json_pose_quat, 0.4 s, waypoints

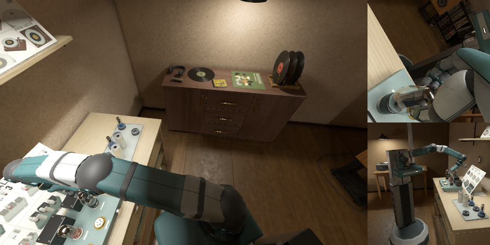R 361 459 1013, -21 6 -98, -29 -96 0, 38, tips 16 19 124, 22 72 125, 4 72 125. Base. Camera 12 143 1704, 61 -26 -75, -39 -92 0
{"arm": {"position": [0.361, 0.459, 1.013], "rotation": [0.017, -0.983, 0.147, 0.108], "gripper": 0.038, "thumb": [0.016, 0.019, 0.124], "index": [0.022, 0.072, 0.125], "middle": [0.004, 0.072, 0.125]}, "base": [0.000, 0.000, 0.000]}

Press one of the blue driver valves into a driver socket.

{"arm": {"position": [0.360, 0.460, 1.020], "rotation": [0.016, -0.983, 0.146, 0.107], "gripper": 0.043, "thumb": [0.016, 0.018, 0.124], "index": [0.022, 0.075, 0.125], "middle": [0.004, 0.076, 0.125]}}
